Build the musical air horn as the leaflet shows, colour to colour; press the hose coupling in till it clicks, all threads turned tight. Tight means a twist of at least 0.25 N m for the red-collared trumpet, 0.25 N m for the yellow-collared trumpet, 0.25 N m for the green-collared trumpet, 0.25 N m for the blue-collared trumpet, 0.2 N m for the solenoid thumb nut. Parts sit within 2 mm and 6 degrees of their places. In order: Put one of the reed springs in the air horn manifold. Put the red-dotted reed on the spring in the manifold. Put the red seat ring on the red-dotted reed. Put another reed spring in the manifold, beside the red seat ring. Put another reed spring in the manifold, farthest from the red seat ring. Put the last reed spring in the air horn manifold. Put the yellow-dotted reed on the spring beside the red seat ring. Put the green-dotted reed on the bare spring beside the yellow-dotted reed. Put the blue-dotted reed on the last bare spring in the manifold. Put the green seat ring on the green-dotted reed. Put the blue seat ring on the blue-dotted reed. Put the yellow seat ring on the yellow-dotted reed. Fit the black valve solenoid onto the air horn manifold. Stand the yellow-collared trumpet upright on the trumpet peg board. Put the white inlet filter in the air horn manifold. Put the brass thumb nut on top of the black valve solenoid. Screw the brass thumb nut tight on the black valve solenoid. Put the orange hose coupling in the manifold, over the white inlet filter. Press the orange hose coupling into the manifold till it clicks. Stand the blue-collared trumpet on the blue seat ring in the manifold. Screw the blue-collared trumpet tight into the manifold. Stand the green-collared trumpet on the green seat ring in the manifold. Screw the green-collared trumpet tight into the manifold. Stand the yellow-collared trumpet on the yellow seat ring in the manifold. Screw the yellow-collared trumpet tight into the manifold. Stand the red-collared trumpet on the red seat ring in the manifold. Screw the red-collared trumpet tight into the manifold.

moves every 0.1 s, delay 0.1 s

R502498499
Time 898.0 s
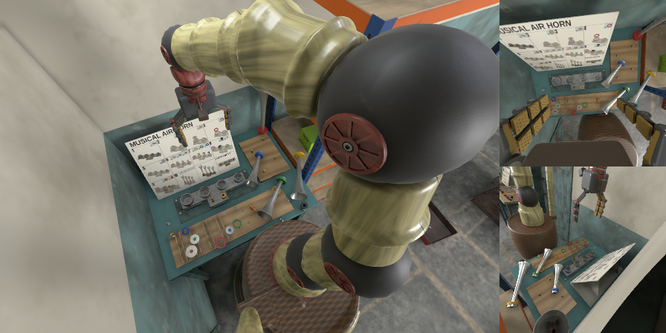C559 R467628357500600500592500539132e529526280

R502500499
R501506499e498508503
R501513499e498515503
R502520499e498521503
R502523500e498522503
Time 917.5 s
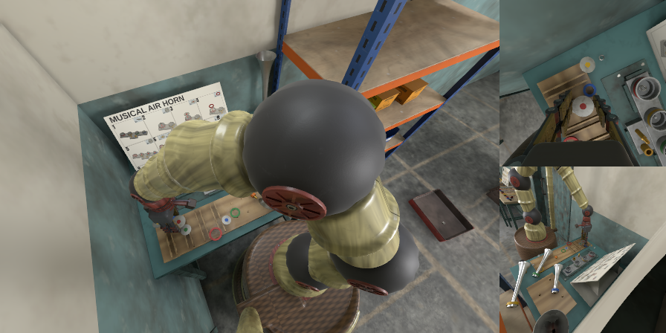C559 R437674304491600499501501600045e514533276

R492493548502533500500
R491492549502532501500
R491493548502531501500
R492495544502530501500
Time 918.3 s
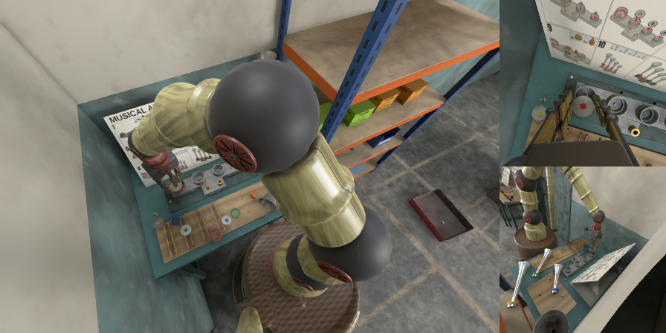C559 R430671337492599508571500571045e505537288

R499506507501505500500
R501507502
R501504500
hold
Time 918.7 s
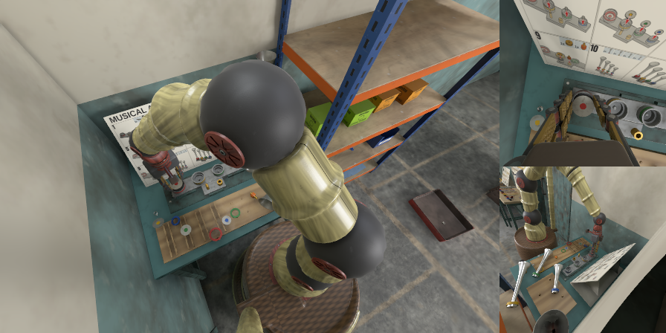C559 R429674340492599509575500566045e503538290

hold
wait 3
R502501499
R502502498
R502502498
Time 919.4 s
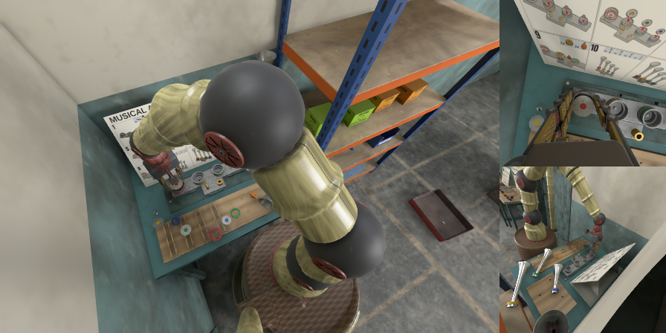C559 R429675340492599509575500566045e503539290

hold
hold
R501498500
R501498500500500501510
hold
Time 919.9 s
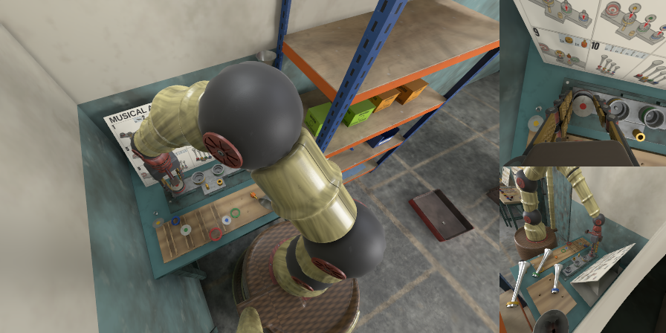C559 R429676339492599509575500566045e502539290

R502498500500500500500
hold
hold
hold
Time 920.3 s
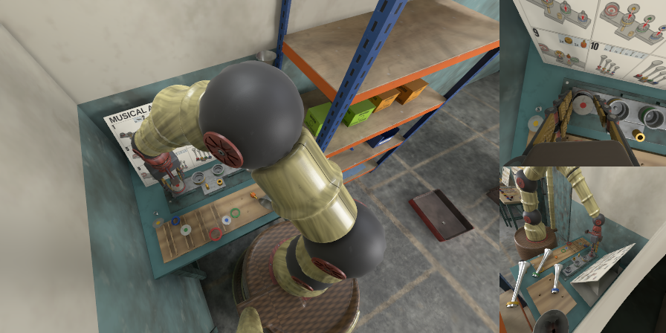C559 R430675339492599509575500566050e502539290

R501498499
hold
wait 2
R504490497
R508482491499501500500
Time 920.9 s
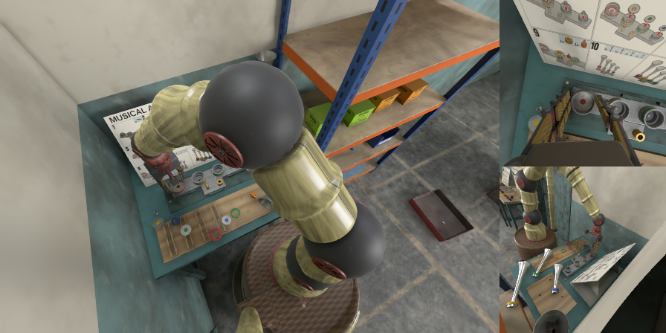C559 R430675339492599509575500566055e502539290

R520482478499504500500
R531490465498506499500
R537497458497506498500
R538500457497506498500
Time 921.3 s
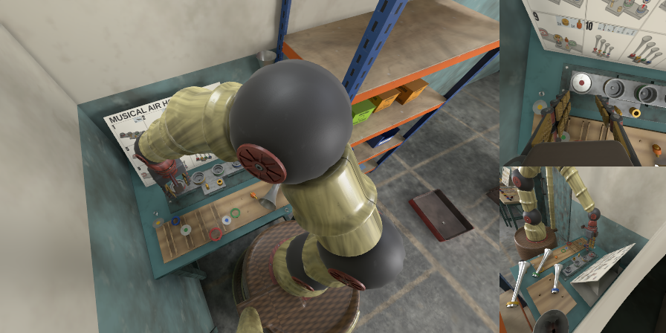C559 R439670329493599508579501562055e511534284

R538502458497507498500
R538502458496507498500
R539502457496507497500
R539502457496506497500
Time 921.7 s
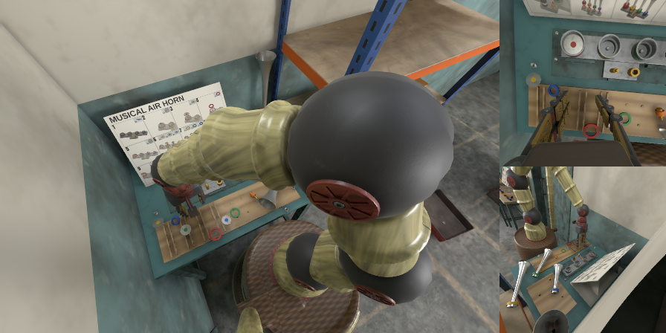C559 R454671312496600505584501554055e523531275

R536503459497506498500
R533504463497506498500
R526505472497505498500
R518507481
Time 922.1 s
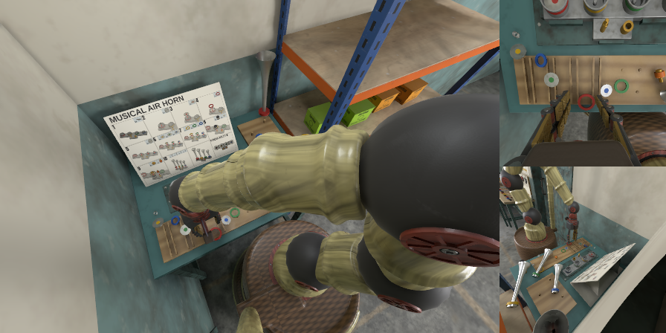C558 R468673296499600502589500547055e535530269

R510510489498501499500
R505511494499501499500
R502507497
hold
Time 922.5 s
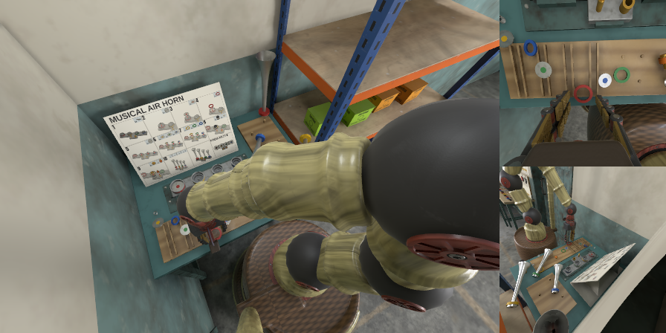C559 R471678292500600500590500545055e536530268

hold
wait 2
R501499500
hold
hold
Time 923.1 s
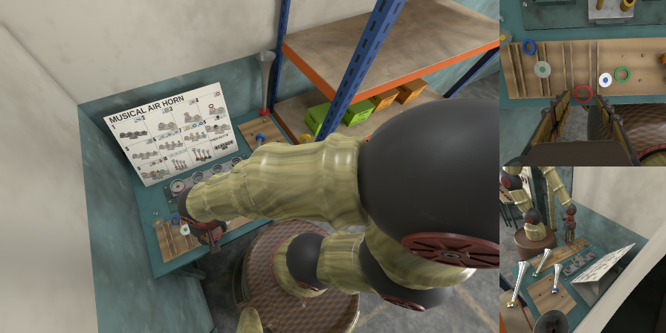C559 R471678292500600500589500545055e536530268

hold
R501504502
R500509504
R500511504
R500509502
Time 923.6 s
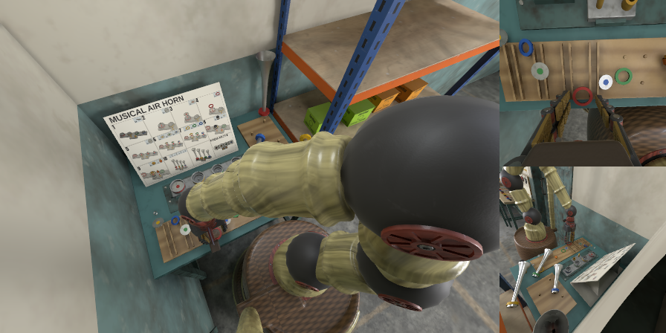C559 R471681293500600500589500545055e533531269

R501506500
R501504500
R501501500
hold
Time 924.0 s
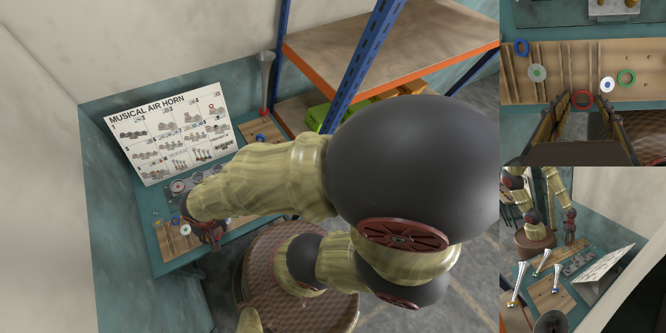C559 R471683294500600500590500545055e530532271

hold
R501500500500500501488
hold
hold
hold
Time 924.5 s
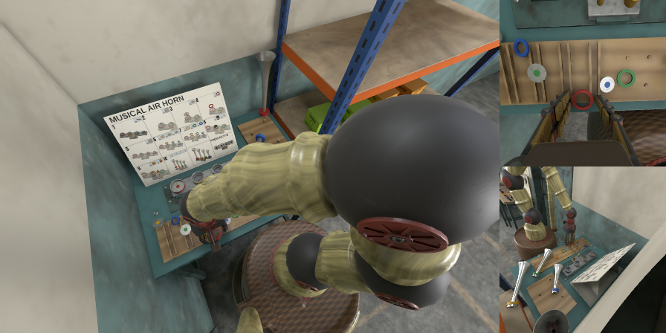C558 R471683294500600500590500545055e530532271

hold
hold
hold
hold
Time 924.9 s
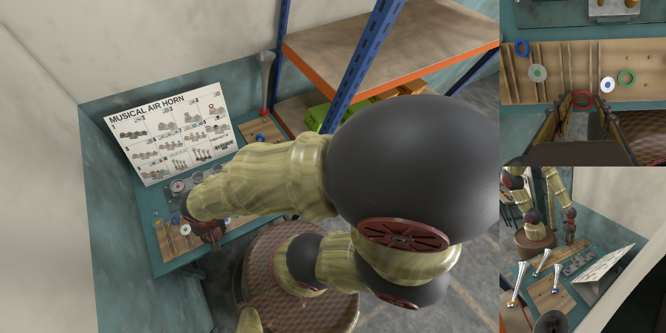C558 R471683294500600500590500545046e530532271

R501496500
R499488502
R493482508
R486482517
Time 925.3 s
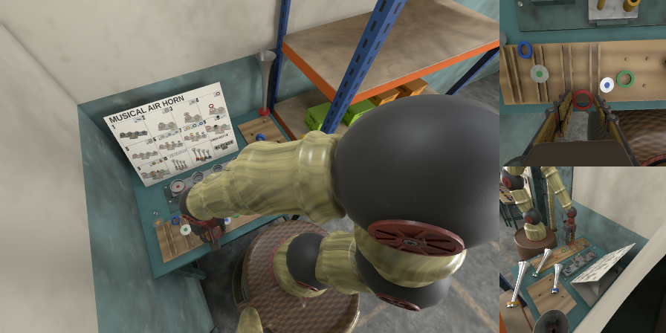C559 R470681295500600500590500545046e532531270

R477487527
R469490535
R466492538
R465492539
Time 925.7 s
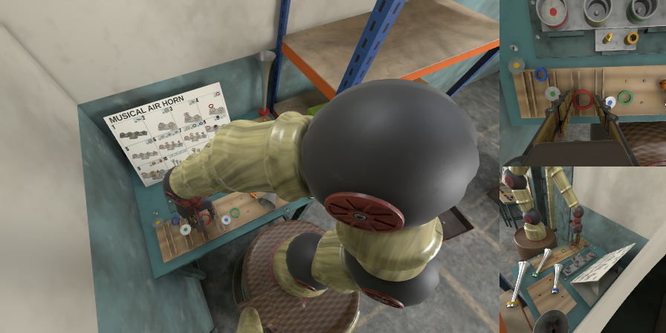C559 R459676307500600499590500545046e526531274

R466492540
R466492540
R466493539
R466493538
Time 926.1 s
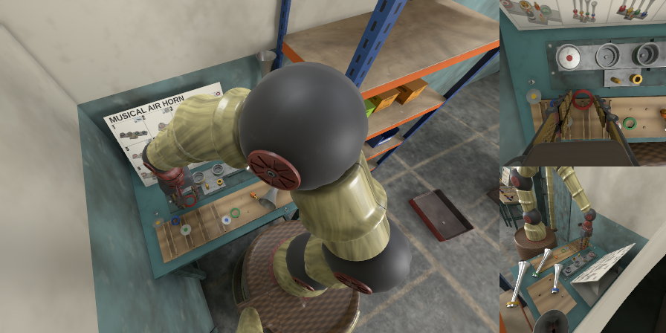C559 R445673323500600499590500545046e513534282

R471494532
R479497524
R487499516
R491501511
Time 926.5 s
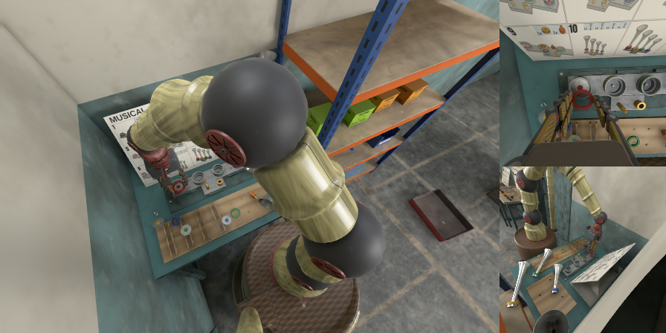C559 R434672335500600499590500545046e503538290

R495504506
R497507503
R500507500
hold
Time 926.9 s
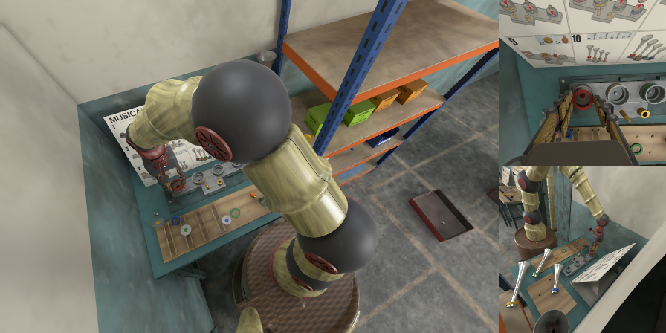C559 R431675338500600500590500545046e500540293

hold
hold
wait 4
R501500500
R501502501
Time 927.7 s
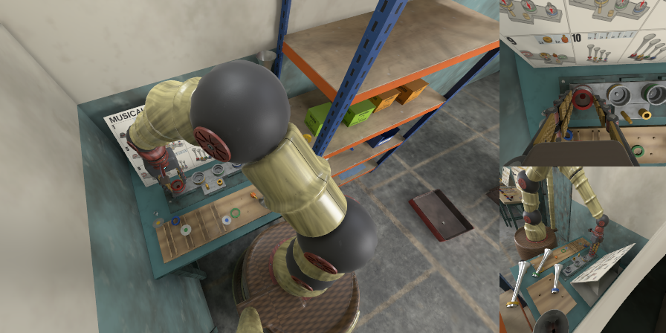C559 R431675338500600500590500545046e499540293

hold
hold
hold
hold
R501498499500500500509
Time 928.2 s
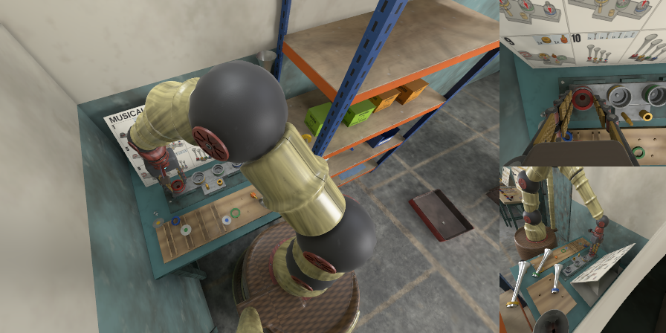C559 R431676338500600500590500545046e499541293

hold
hold
hold
hold
hold
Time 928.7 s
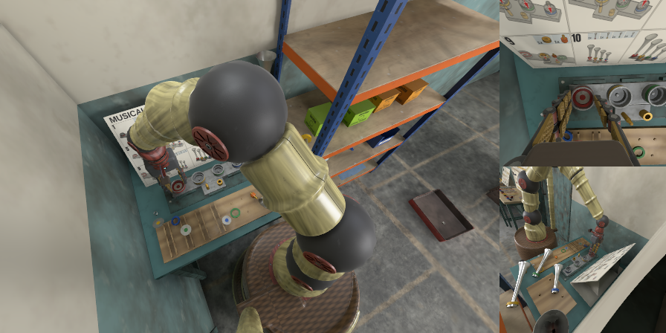C559 R431676338500600500590500545053e499541293

hold
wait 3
R500491498500500500473
R497484494500501500500
R487486481500504500500
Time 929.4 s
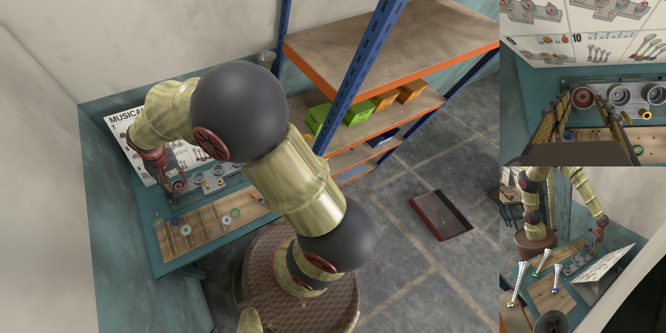C559 R431674337500600500590500544055e499540293

R478495468500506500500
R472504461500507500500
R472507461500507501500
R476508466499507501500
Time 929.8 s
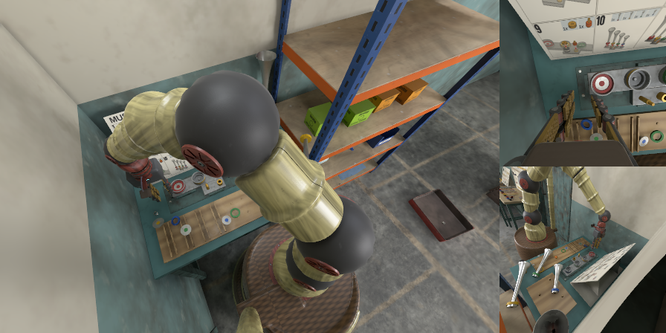C559 R422673327500600500593499538036e496540289

R481508472499506501500
R486508479499504500500
R490508485499503501500
R495510492
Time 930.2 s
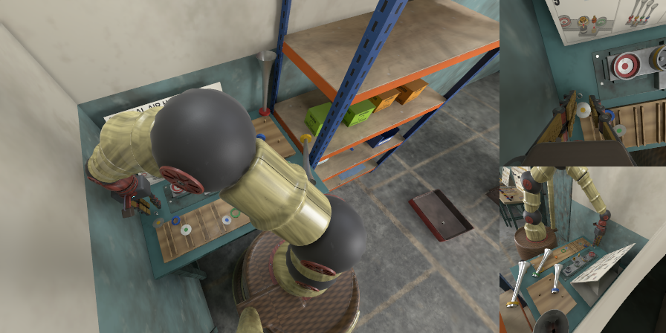C559 R413677314501600500596499529028e490543285

R499510496
R501506498500500500500
hold
hold
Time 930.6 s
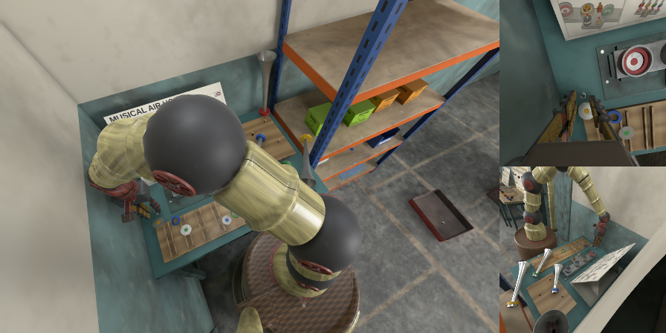C559 R412681313500600500596500528028e488544285

hold
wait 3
R502504501
R502510501
R502513501
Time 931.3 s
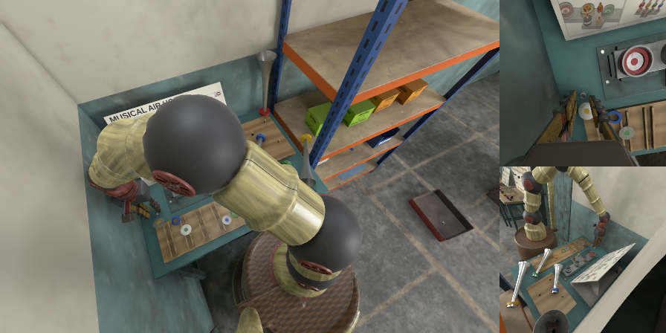C559 R412682313500600500596500528028e487545286

R502511501
R502505500
hold
R501498499
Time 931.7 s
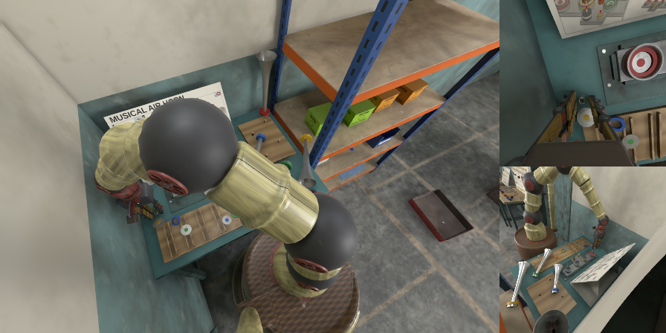C559 R413687313500600500596500528028e485547287

hold
R501499500500500500482
R501498500
hold
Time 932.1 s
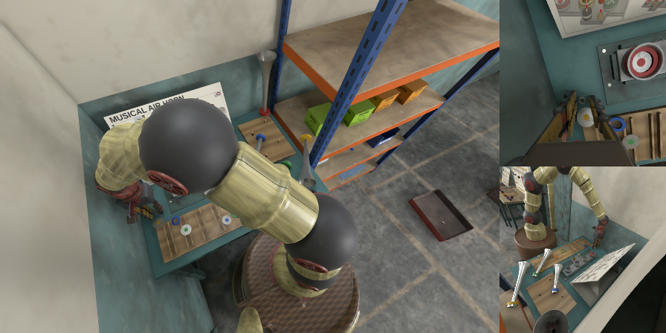C559 R412687313500600500596500528028e485547287

hold
hold
hold
hold
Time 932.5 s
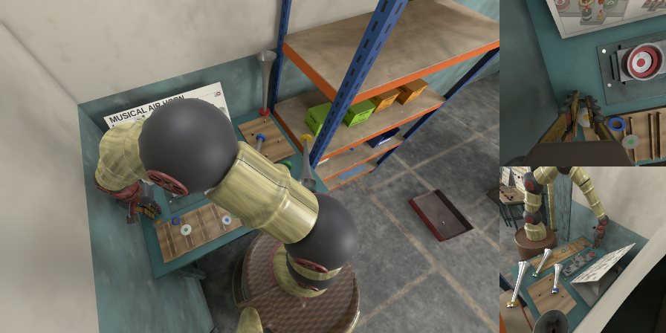C559 R412687313500600500596500528012e485547287

hold
R501497499
R501489499
R502479500
R505472503
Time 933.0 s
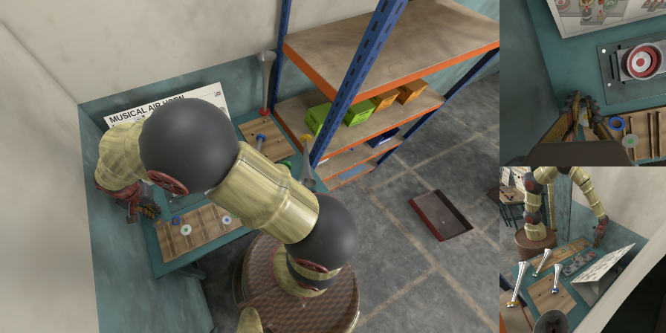C559 R413686313500600500596500528012e486546286

R509472507
R517475514
R525481522
R534488530
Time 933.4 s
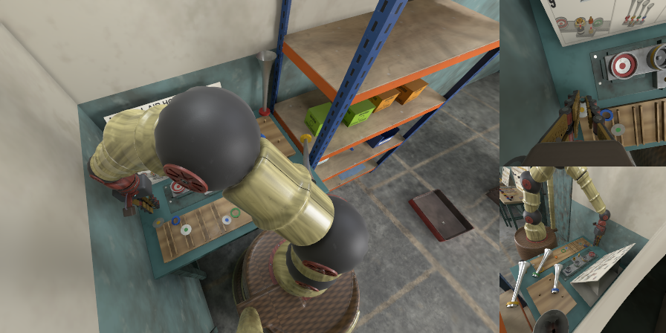C559 R416675317500600500596500528012e493541286

R540493534
R542495536
R542495536
R541496535
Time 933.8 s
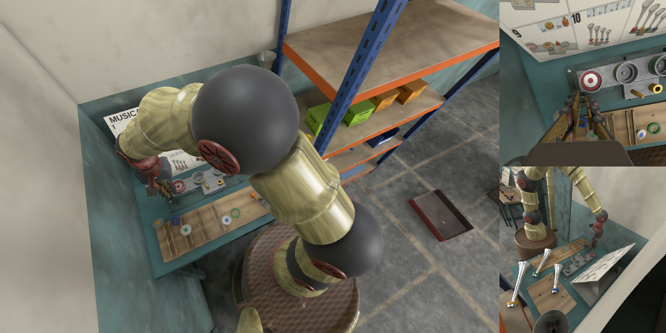C559 R431672330499600499596501528012e502538289

R538497534
R531499526
R522500518
R514501512
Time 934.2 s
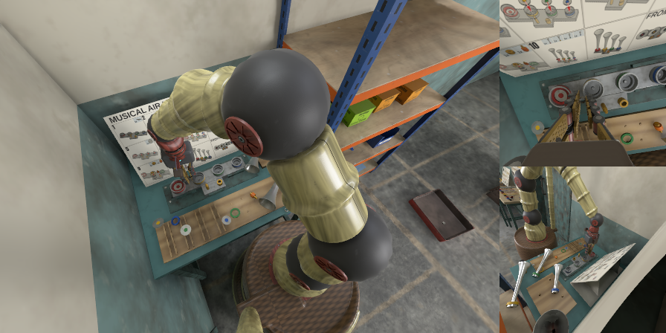C559 R445671343499600499596501528012e509537292

R510503509
R507506505
R504508502
R502506500
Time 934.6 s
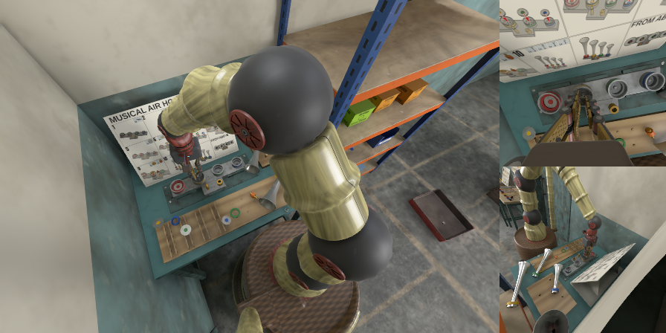C559 R450673347500600499596500528012e509537294

hold
hold
hold
hold
hold
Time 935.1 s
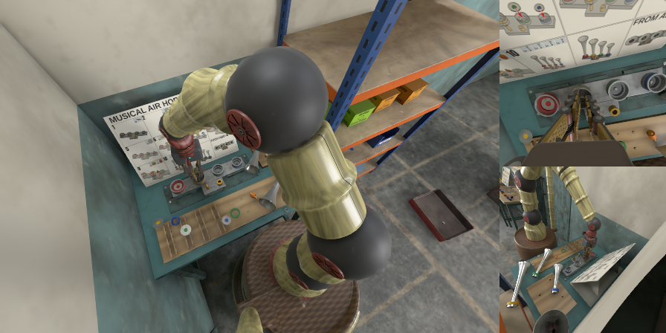C559 R450675347500600500596500528012e509538294

hold
R501500499
R501501498
R501501498
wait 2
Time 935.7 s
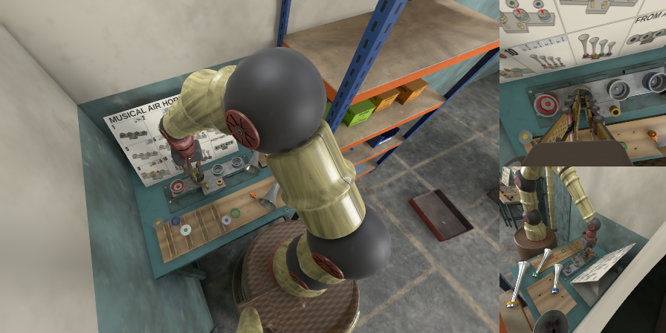C559 R450676347500600500596500528012e508538295

hold
R501498500500500500509
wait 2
R501499499
hold
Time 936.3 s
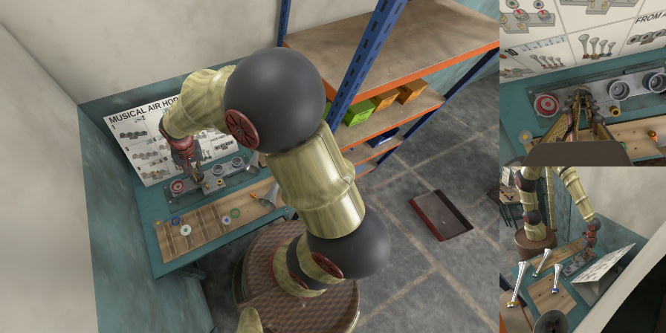C559 R450676347500600500596500528013e508538295

hold
hold
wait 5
R502487500500500501506
R506477499500501501500
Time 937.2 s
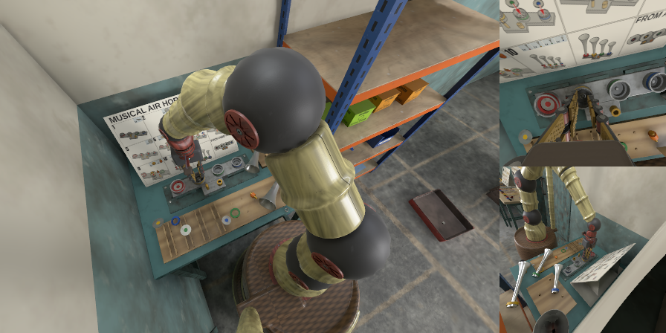C559 R450676347500600500596500528021e508538295

R522473498501504500500
R541479496500508500500
R552486496500511500500
R556494496500512500500
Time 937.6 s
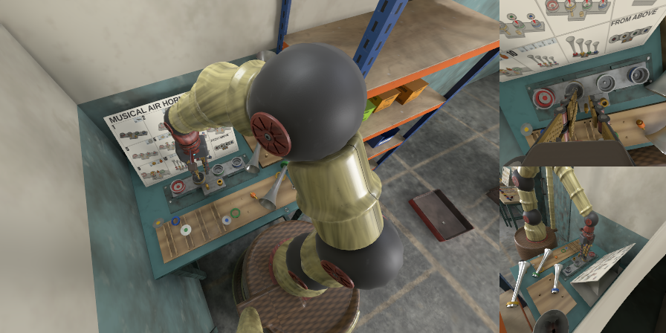C559 R458668346500600500597500523027e517533289

R557498495500512499500
R557499495500512499500
R557499495500511499500
R558499495500511499500
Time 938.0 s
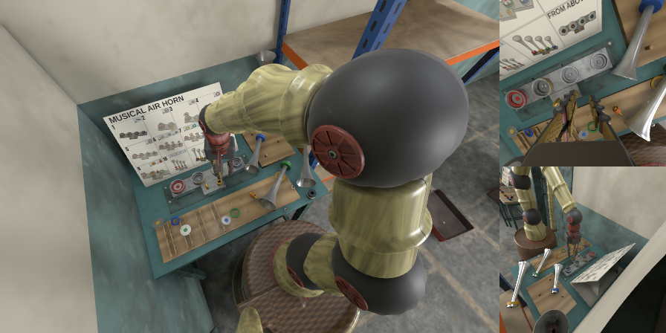C559 R480666345499600500600501506027e529530280

R558499495500512498500
R558499495500512498500
R558499496500512498500
R558499496500512499500
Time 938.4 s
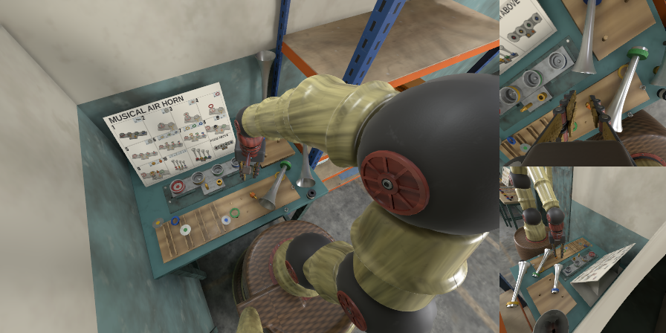C559 R504666343499600500599501489027e537529271

R558499495500512498500
R558499495500512498500
R557501495500511498500
R554506495500511498500
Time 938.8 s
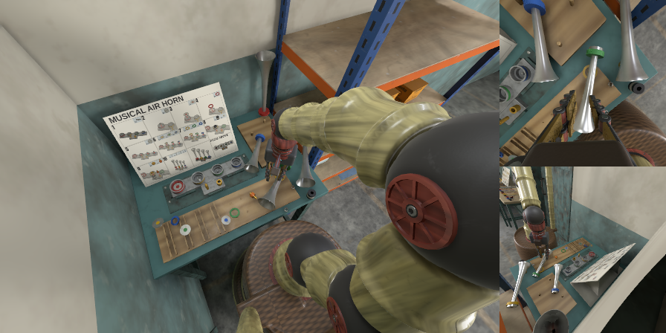C559 R527666341498600500596502473027e540529263

R543516496500509498500
R530524498500506498500
R516526499
R506522499500501498500
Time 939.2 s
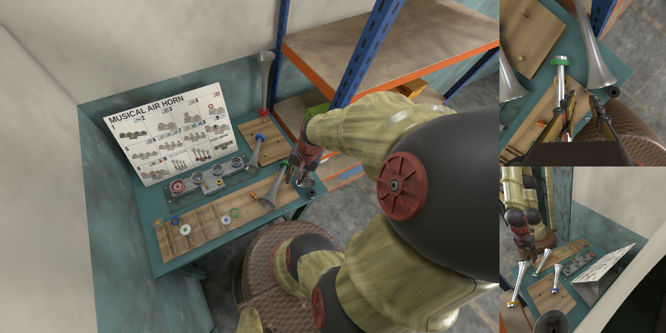C559 R544673340498600500592502461027e539530267

R501512499
hold
R501499499
hold
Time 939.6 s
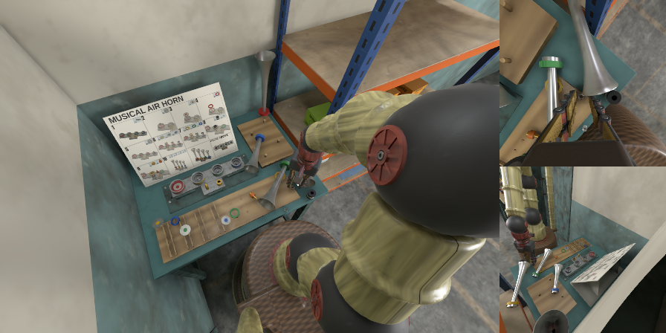C559 R545679340500600500592500460027e540531272

hold
hold
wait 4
R498505500
R496511500
